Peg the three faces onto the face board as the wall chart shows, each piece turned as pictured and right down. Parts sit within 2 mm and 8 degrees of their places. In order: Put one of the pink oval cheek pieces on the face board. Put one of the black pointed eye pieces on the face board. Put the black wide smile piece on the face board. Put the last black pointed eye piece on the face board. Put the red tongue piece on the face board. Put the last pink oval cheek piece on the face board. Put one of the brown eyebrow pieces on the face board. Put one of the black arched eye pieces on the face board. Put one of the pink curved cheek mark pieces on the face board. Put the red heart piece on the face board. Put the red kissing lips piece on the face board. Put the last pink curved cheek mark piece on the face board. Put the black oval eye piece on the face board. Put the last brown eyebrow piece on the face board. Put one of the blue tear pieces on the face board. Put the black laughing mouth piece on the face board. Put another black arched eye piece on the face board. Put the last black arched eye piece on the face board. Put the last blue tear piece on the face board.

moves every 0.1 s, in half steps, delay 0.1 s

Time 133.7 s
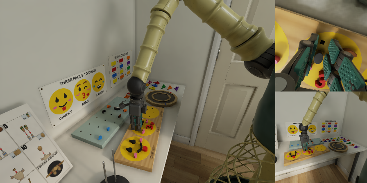C525 R498613390500600501528499596021e546453432

R495470506500502500500
R484472515500504500500
R466480531500506500517e509508543
R445486552500506500500
R429490570500508500500
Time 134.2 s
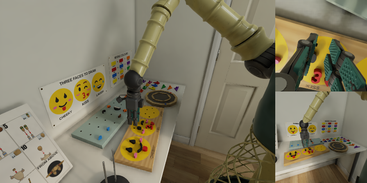C525 R491606397500600501531499595038e549453441

R421494576500510500500
R424500573500510500500e492542550
R432508565500508500500
R447514552500508500500
R464514532501506502500
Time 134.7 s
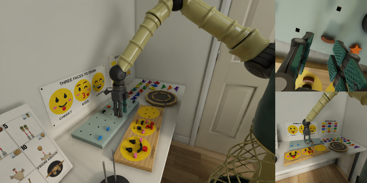C525 R473607415501600500538499592038e548461451

R482512516
R493504504501502502500
R500500500
hold
hold
R501512498
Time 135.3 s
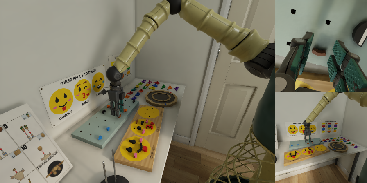C525 R470609418501600500541499591038e546465453

R501524498
R500522500
R500510500500500500482
hold
hold
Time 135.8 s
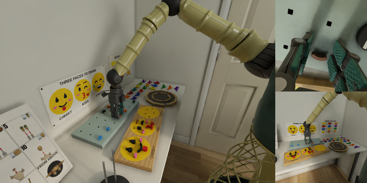C525 R470613418501600501541499591038e544467452

hold
R500498500
R500486500e507496508
R502472499500498500490e514488510
R505466496500484500500e517486514
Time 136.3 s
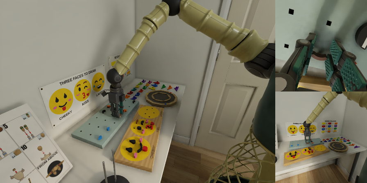C525 R470610418501600500540499591028e546466453

R508468491500464500500e517492522
R514472485500438500500e518500532
R521478479500416500500e519506540
R529486472500404500500e514514540
R532496467500402500500e511518536
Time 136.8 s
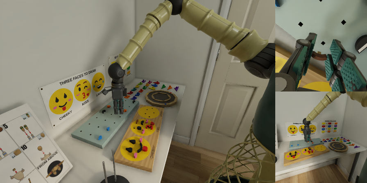C525 R473604414500600500489500599028e550465459

R534500467500402500500e510520533
R534500467500404500500e507520531
R534500467500404500500e507520529
R534500467498404501500e506520525
R534500467498404501500e505520524
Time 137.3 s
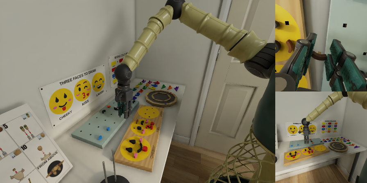C525 R482604405500600501414500551028e552470468

R536498466500402500500e502520520
R534500467500402500500e501520516
R534500467500402500500e500518513
R534500467500402500500e500516513
R532498467500402500500e497516509
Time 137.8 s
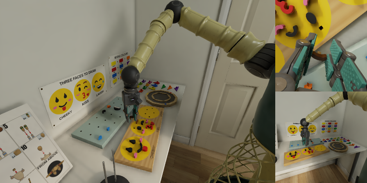C525 R492604396500600500411500454028e553476473

R531502472500404500500e496518507
R526506475500408500500e495518506
R518512484500424500500e493520504
R509516489500444500500e492518500
R506522494500470500500e491516499
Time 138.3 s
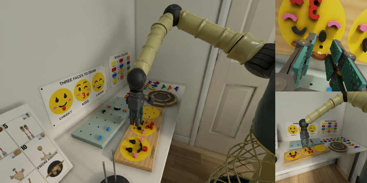C525 R498605390500600500463500407028e551479474

R503522497
R501514498
hold
R502500499500500500500
hold
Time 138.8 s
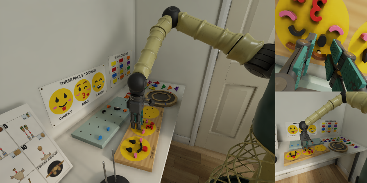C525 R498609390500600500471500404028e550482473

hold
R500502500
R500504500499500498500
R500506500
R500506500
R499506498
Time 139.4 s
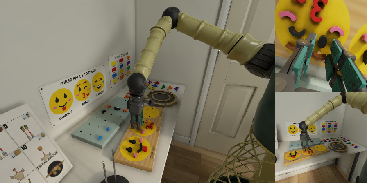C525 R498610390501600500471500404028e549483474

R499508498
R500508500
R500508500
R500506500
R500504500
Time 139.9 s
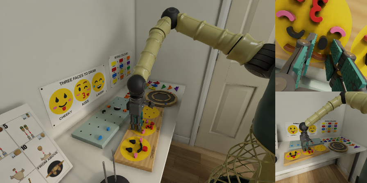C525 R498613390501600500471500404028e548484473

R502502499
hold
hold
R499500498500500500510
R499500498500500500506
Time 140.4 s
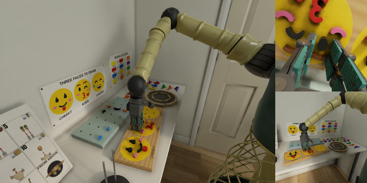C525 R498613390501600500471500404028e548484473

hold
hold
R500496500
R500484500
R499472498500504500500
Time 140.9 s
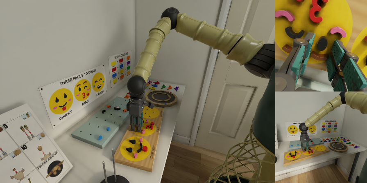C525 R498613390501600500471500404034e548484473

R489472493500524500500e503488497
R473478485500544500489e493490483
R444484475500564500500e477488459
R422486465500580500500e464488438
R407490457500588500500e456492424
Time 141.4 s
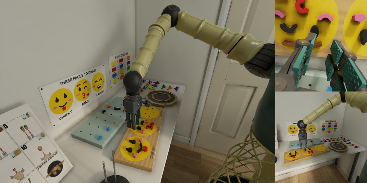C525 R489607386501600499437500422023e545480465

R401496455500588500500e453498416
R398500454502588499500e454502410
R398502454502588501500e455508409
R410506459501588502500e462510416
R427508466501584502500e468508424
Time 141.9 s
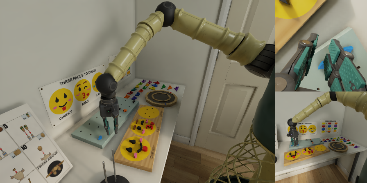C525 R463606374501600500400501494023e533481442

R447512478501568502500e477508440
R466514485501550502500e485506459
R486512494501526502500e492506480
R498504499501508502500
hold
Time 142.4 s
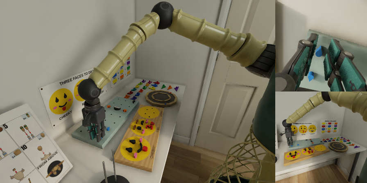C525 R452609370501600501409500541023e529483432

hold
R500498500
hold
hold
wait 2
R500512500
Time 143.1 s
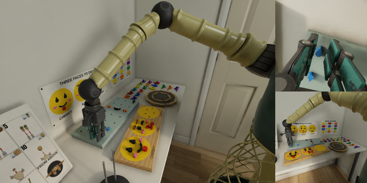C525 R452609370500600501409500540023e529483432

R502524501
R502522499
R500510500500502500484
hold
R500500500500500500500
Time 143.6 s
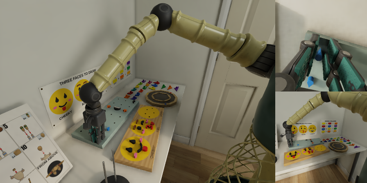C525 R452613370500600501409500541013e528485431

hold
R500498500
R500486500
R502472499
R508464506500506500500
R517464516500516500500
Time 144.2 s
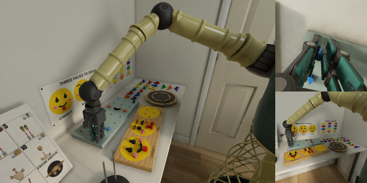C525 R452610370500600501409500541013e529483432

R534468536500528500500e527460534
R552470553500538500500e537452545
R569480569500542500500e545446553
R576488579499544498500
R580494582501544498500
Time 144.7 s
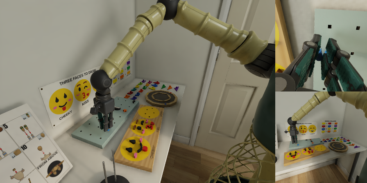C525 R463603381499600500423499564013e537471441

R580496582501542498500
R580498582501542498500e554456548
R581498582501544498500e554460548
R580500582501544498500
R580500582502542499500
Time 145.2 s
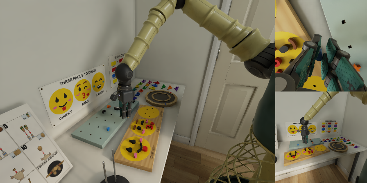C525 R485602403500600500455500589013e552458455

R580502582502542499500
R580502582501544498500e555466529
R580504582501544498500e553470530
R578506583501542498500
R568508573502542499500
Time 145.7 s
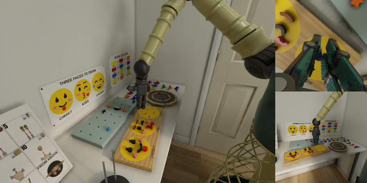C525 R507602426500600500495500600013e568448463

R558510560502542499500
R540514542502534499500
R525518526502524499500
R513524515501514498500e486508494
R506524506e484514501
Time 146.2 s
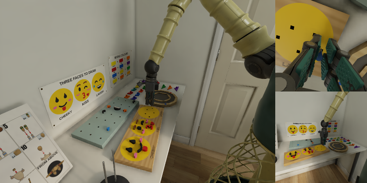C525 R520606440500600500527500596013e573442463

R502514501500500500500
hold
hold
hold
R500502500
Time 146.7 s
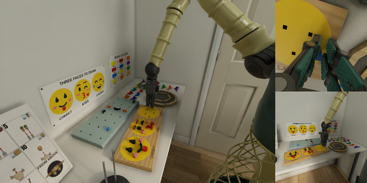C525 R521609441501600501529499596013e571444463

R501504498500498500500
R503504497501496502500
R501504498
R499506498
R499508498
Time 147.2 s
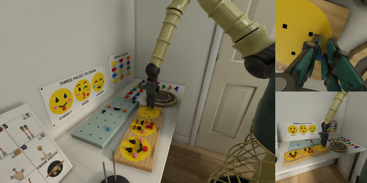C525 R522610440500600501528499596013e570444461

R500508500
R500506500
R502506499
R502506499
R499506498
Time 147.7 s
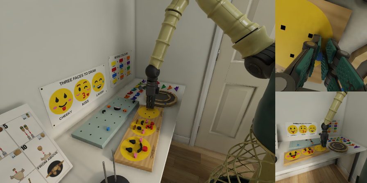C525 R521612440500600501528499596013e567445460

hold
R500500500
hold
hold
hold
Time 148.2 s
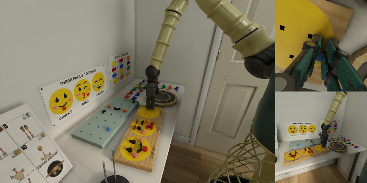C525 R521613440500600501528499596013e567445460

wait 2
R499500498500500500510
R499500498500500500506
hold
R502498499
hold
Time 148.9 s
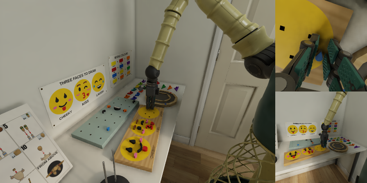C525 R521613440500600501528499596019e567445460

R500488500
R500476500
R491470499
R479474498500502500514
R451482496500504500500
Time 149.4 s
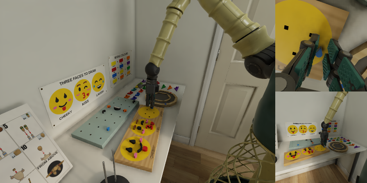C525 R520608440500600501528499596019e570443461

R424488498500506500500e485524513
R407492497499506498500e473536515
R396496496500506500500e463542509
R392498495500506500500e456544501
R394500495500506500500e455544495
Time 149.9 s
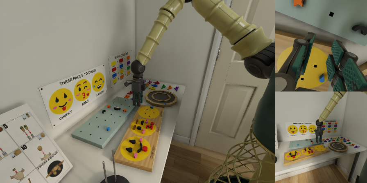C525 R497606440501600501533499594033e566450464

R394500495501506502500e455544489
R392500495501506502500e454546485
R402502494501506502500e455546484
R415506497501506502500e459542483
R439512498499506502500e466534485
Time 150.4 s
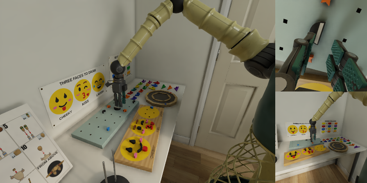C525 R468606439502600501539499592033e551465461

R460516498499504502500e476526489
R481512500e486516494
hold
hold
R501498498
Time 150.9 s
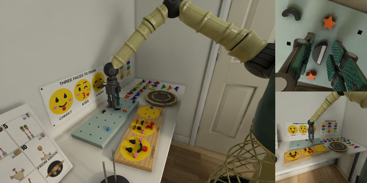C525 R462609439501600500540499591033e547469459

hold
hold
R501500498
hold
hold
hold
